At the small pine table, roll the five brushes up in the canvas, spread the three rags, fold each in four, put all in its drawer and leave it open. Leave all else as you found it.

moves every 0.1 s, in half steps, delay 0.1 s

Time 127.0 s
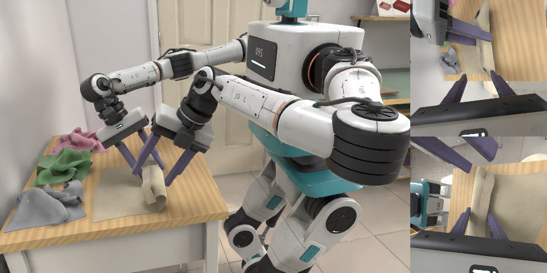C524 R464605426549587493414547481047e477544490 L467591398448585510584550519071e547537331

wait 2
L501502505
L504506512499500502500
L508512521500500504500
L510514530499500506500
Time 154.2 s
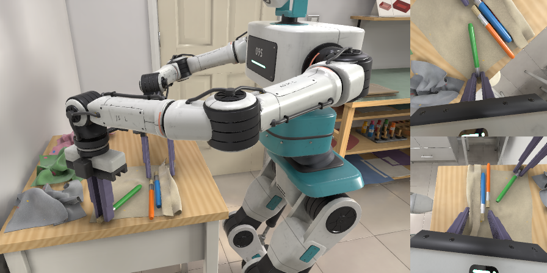C524 R467612432510588454401507492056e474556537 L440613390500600501590500457014e509540360

R502500501499494502500 L502492501
R503500502498490503500 L506482501500498500500
R503500502499488506500 L511470502500496500500
R504500500499488506497 L512462503500496500500e507478488
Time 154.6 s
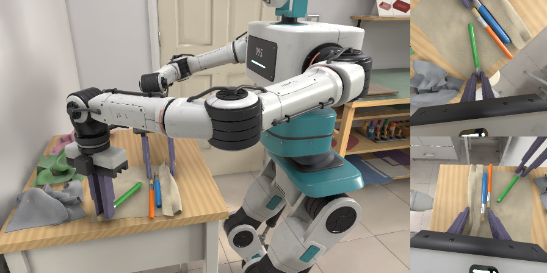C524 R468612432511588454401505487056e474556537 L441611390500600500591500458014e509540359

R503500499500494504508 L514464504500494500500e507478488
L519470504498494499500e510484487
R500500500500500500497 L525478506498490499500e511490486
L529486506501486498500e517490480
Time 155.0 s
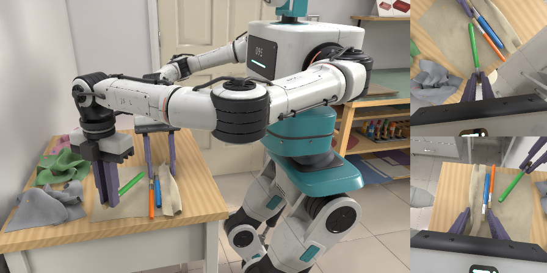C524 R468612432510588454401502483053e474556537 L445603391500600500593500462014e511536357

L536488506501480498500e522494476
L544488508500474500500
R498500499500500500497 L549490511500470500500
L553492509501468498500
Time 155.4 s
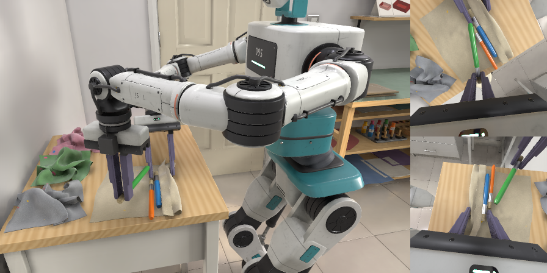C524 R468612432510588454402502483047e474556537 L453601392499600500598501479014e515534351

L553492509501468498500
L552494511501470498500
L550494509501472498500
L546496509501474498500
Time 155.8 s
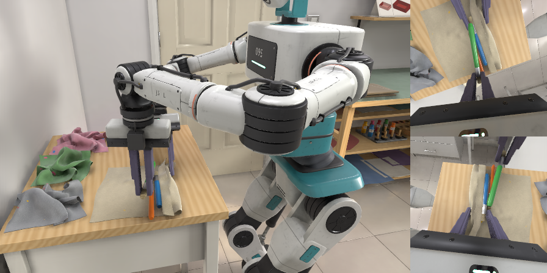C524 R468612432510588454402503483047e474556537 L465599395499600500600501503014e521534346

L538498507501480498500
L529498506499486497500
L523500509499492497500e505494496
L516504512500496500500e500492500
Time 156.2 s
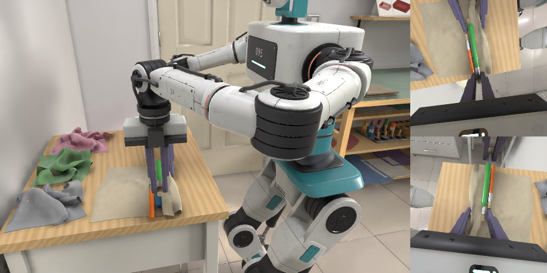C524 R468612432510588454402503483047e474556537 L473598396500600500599500517014e525534343

L510510518500496500500e495502504
L508514521e491506506
L505514522
L504514521
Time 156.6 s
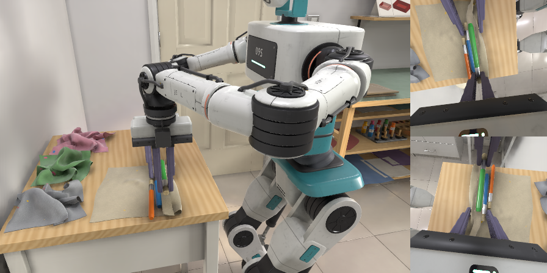C524 R468612432510588454402503483047e474556537 L475601400500600500598500519014e524534343

L500514519
L496516514
L495518511
L497518512502498501500
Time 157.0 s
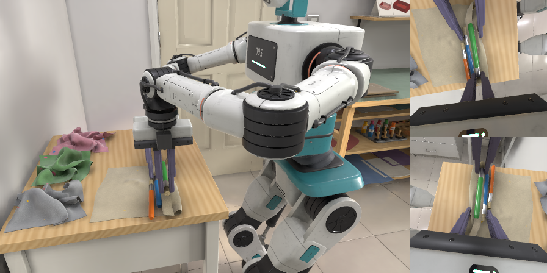C524 R468612432510588454402503483047e474556537 L475604404500600500598500519014e522536345

L497518512
L498516511500500500500
L499512506
L500508504
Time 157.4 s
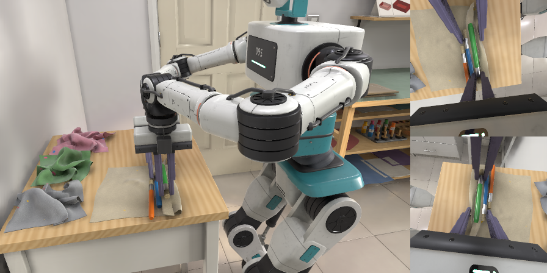C524 R468612432510588454402503483047e474556537 L474608406500600500598500519014e520538347

hold
hold
hold
L500500500500500500508
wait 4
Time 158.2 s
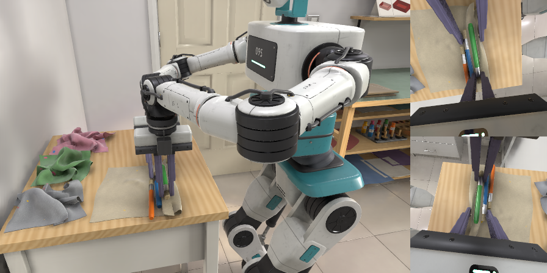C524 R468612432510588454402503483047e474556537 L474609407500600500598500519014e520538347

hold
hold
hold
L498490499
L499478497
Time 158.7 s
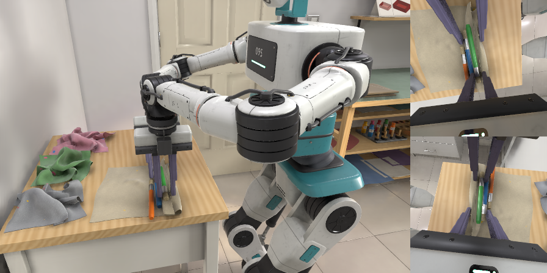C524 R468612432510588454402503483047e474556537 L474609407500600500598500519022e520538347

L500474496
L501478491
L494486482
L487496471500502500505
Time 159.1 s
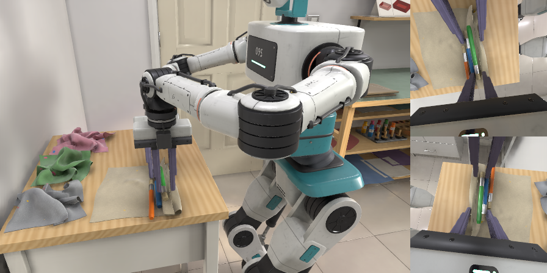C524 R468612432510588454402503483047e474556537 L474604406500600500598500519022e521536346

L481504458
L475506452500502500503
L474506458500504500500
L479508469
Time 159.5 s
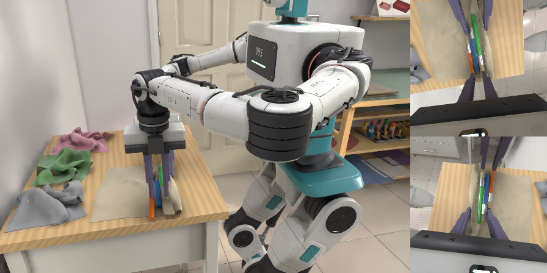C524 R468612432510588454402503483047e474556537 L470604397500600500598500518026e523536344

L487514483
L494522494
L498530499
L500534500
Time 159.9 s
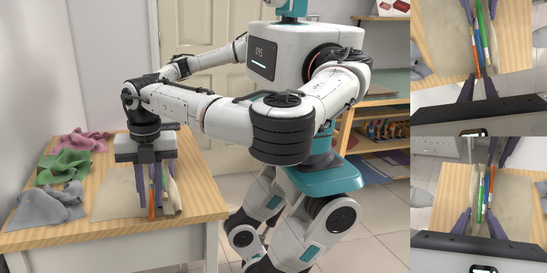C524 R468612432510588454402503483047e474556537 L467607393500600500599500517025e524537344

L497528501
L497520501
L500510500
L500504500
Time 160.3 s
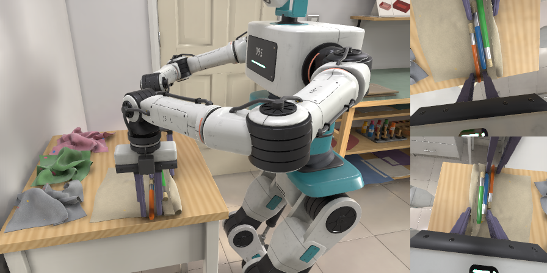C524 R468612432510588454402503483047e474556537 L467613393500600500599500517025e524540344

hold
hold
L500498500500500500484
hold
hold
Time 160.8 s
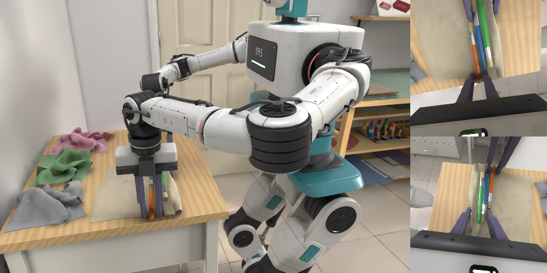C524 R468612432510588454402503483047e474556537 L467614393500600500599500517025e524540344

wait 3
L500500500500500500496
hold
hold
L500492500
L500482500e502484497
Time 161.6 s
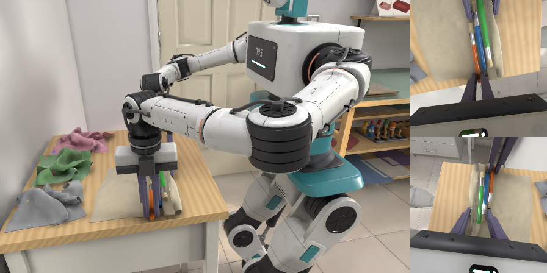C524 R468612432510588454402503483047e474556537 L467613393500600500599500517013e524540344

L500470500
L502464501
L503464499
L504468500
